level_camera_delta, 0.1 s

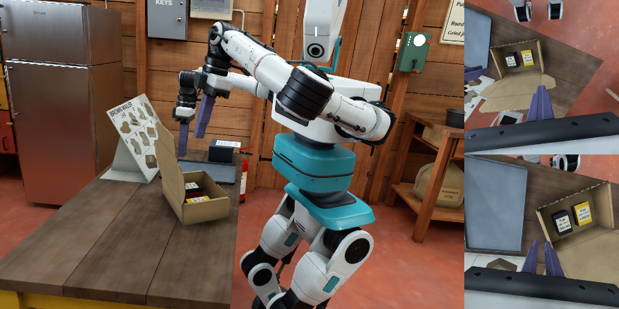R -149 400 1094, -5 99 -12, -5 -12 -99, 15. L -70 249 847, -20 98 -1, 43 8 -90, 0. Base. Camera 541, 3 34 94, 100 -8 0

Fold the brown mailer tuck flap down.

R473483518500472503485 L463490513499500501500 B500500500
